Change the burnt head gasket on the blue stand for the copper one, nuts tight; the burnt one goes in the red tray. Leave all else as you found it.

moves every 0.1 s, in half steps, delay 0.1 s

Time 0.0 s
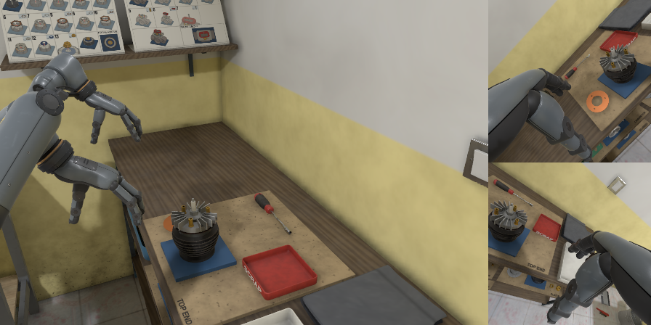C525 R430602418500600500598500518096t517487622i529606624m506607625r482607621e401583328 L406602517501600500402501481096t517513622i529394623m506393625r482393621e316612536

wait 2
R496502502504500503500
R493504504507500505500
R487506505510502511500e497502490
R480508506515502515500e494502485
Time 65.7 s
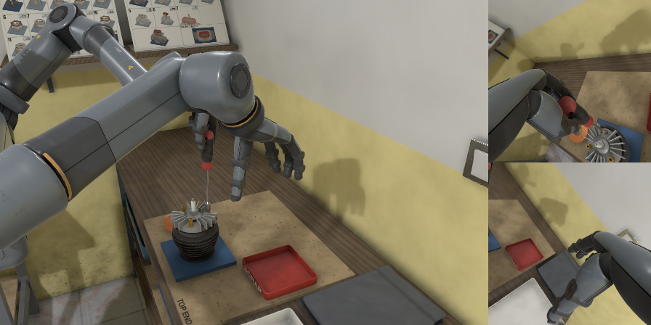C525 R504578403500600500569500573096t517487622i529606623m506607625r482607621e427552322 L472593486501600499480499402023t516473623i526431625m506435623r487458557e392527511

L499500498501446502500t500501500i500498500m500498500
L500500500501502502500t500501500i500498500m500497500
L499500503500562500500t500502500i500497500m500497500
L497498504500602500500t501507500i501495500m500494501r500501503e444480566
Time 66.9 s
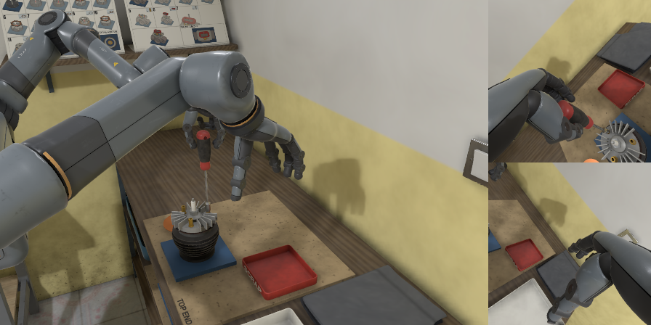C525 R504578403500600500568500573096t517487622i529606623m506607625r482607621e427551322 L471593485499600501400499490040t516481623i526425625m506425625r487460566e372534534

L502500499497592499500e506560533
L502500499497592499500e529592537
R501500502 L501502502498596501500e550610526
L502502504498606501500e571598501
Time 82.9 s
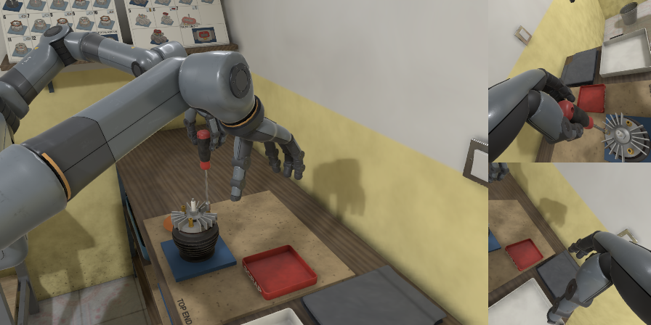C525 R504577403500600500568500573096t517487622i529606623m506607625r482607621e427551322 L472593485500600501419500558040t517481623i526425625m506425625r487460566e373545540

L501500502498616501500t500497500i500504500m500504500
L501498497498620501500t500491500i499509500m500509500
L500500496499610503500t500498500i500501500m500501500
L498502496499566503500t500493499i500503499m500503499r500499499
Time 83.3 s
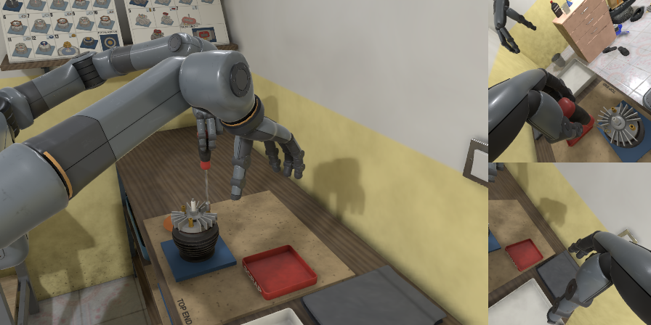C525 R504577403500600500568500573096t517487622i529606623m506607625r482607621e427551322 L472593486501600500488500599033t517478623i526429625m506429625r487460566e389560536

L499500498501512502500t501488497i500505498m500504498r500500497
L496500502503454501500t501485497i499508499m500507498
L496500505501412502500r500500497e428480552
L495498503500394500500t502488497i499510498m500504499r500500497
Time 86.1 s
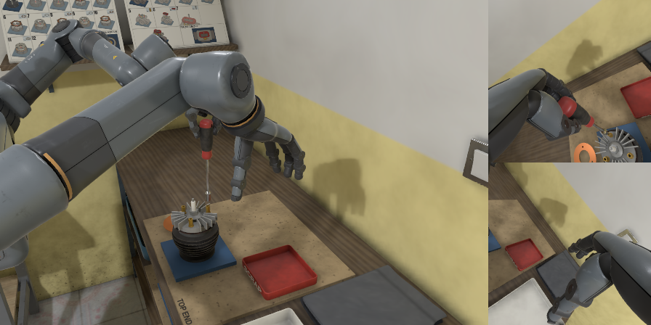C525 R504578403500600500568500573096t517487622i529606623m506607625r482607621e427551322 L472586486502600499418501443025t516474623i526430625m506435624r487458557e380539533

L472498499490558485500e427528545
L475502500489558483500e427532541
L477504499489560483500e427530534
L476508501490560485500
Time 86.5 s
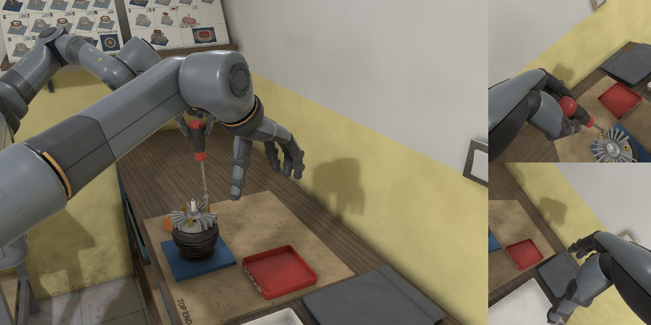C525 R503577403500600500568500573096t517487622i529606623m506607625r482607621e427551322 L466586485511599489402509482025t516474623i526430625m506435624r487458557e365544543

L474510507490558485500
L473514512490558485500
L472516515490560485500
L474516516490560485500
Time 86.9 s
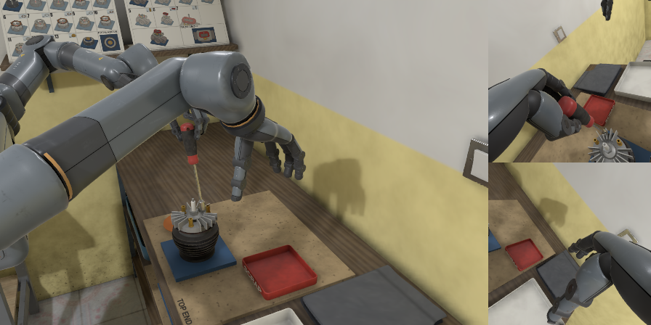C525 R504578403500600500568500573096t517487622i529606623m506607625r482607621e427551322 L461588486514596477405520525025t516474623i526430625m506435624r487458557e352550547

L478514514490554485500t504485496r500499500
L486508507493534490500
hold
hold
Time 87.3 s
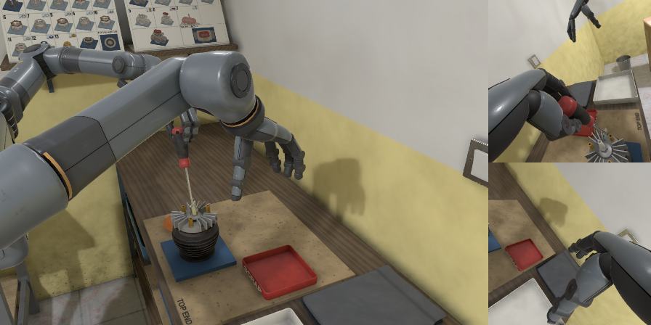C525 R504578403500600500568500573096t517487622i529606623m506607625r482607621e427551322 L456591488514593466422531555025t517474623i526430625m506435624r486457557e349556549

hold
hold
hold
L499500503
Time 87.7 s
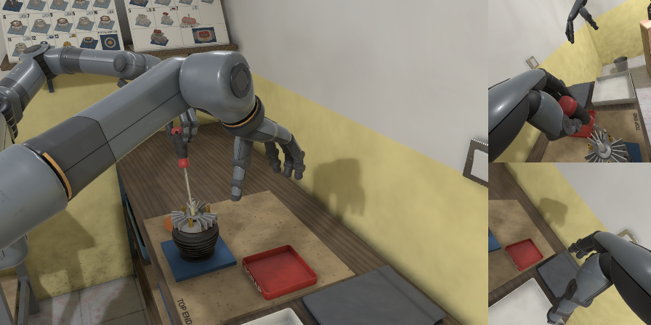C525 R504577403500600500568500573096t517487622i529606623m506607625r482607621e427551322 L456591488513593466423531555025t518474623i526430625m506435624r486457557e349556550

hold
Lt501486497i499511497
hold
hold
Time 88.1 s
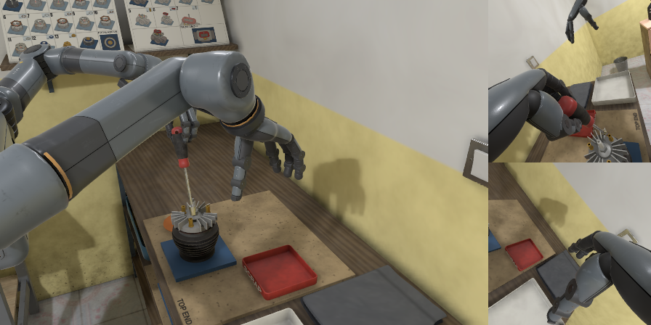C525 R504578403500600500568500573096t517487622i529606623m506607625r482607621e427551322 L456591488513593466423531555025t518474623i526430625m506435624r486457557e349556550

L497502499
L494504501
L489506501500502500500
L489506501
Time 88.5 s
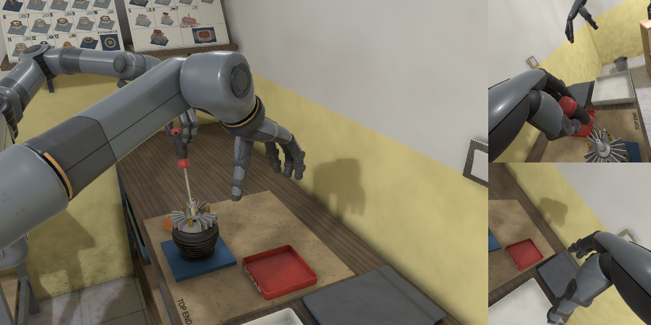C525 R504578403500600500568500573096t517487622i529606623m506607625r482607621e427551322 L456592488513593466423531555025t517474624i526430625m506435624r486457557e348556550

L493508499
L497510499
L500510500
L500510500
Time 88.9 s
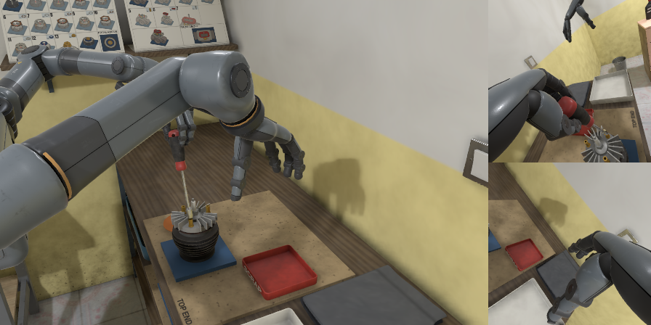C525 R504577403500600500568500573096t517487622i529606623m506607625r482607621e427551322 L454594488513593466423531556025t517474624i526430625m506435624r486457557e347557550

L500512500
L499498498
Lt503485496
hold
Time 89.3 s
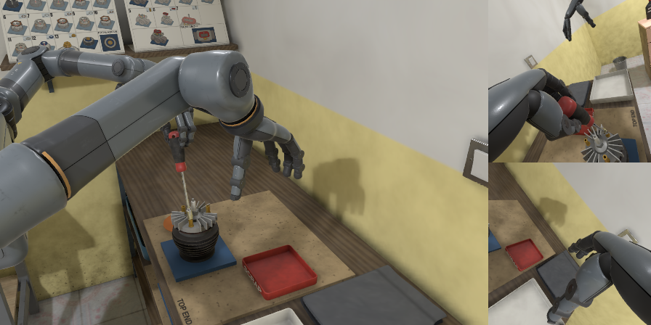C525 R503577403500600500568500573096t517487622i529606623m506607625r482607621e427551322 L454594489513593466423531556025t516474624i526430625m506435623r486457557e347557550

hold
hold
hold
L497496504
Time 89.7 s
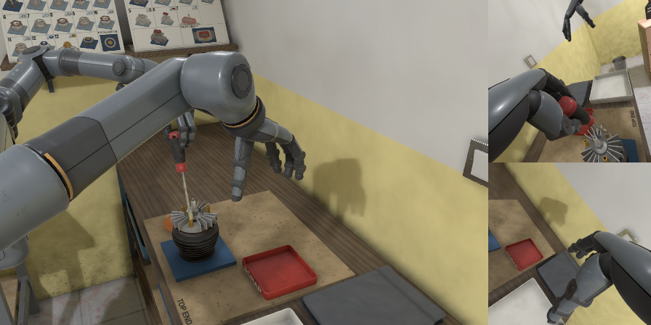C525 R504578403500600500568500573096t517487622i529606623m506607625r482607621e427551322 L454594488513593466423531556025t517474623i526430625m506435623r486457557e347557550

L497492504
L499494503
L499502503
L499508503
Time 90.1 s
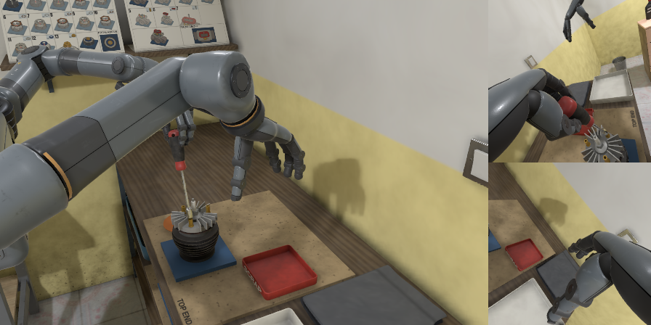C525 R504578403500600500568500573096t517487622i529606623m506607625r482607621e427551322 L454593489513593466423531556025t517474623i526430625m506435623r486457557e347557550

L498512501
L498512501
L500498500
L501496497
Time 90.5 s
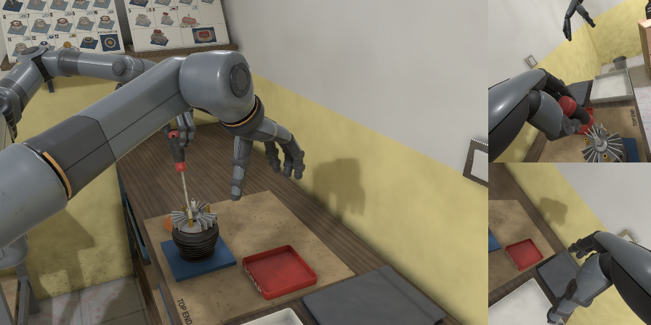C525 R504577403500600500568500573096t517487622i529606623m506607625r482607621e427551322 L454595490513593466423531556024t517474623i526430625m506435623r486457557e346557550

hold
hold
hold
hold
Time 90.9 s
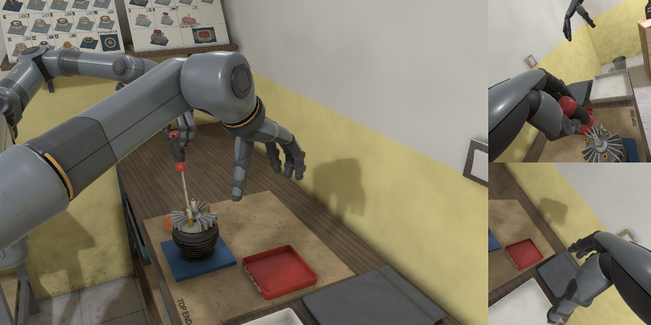C525 R504578403500600500568500573096t517487622i529606623m506607625r482607621e427551322 L454594489513593466423531556025t517474623i526430625m506435623r486457557e346557550

L503500501497500499500
L506498499496500500500
L506496495
L505494488
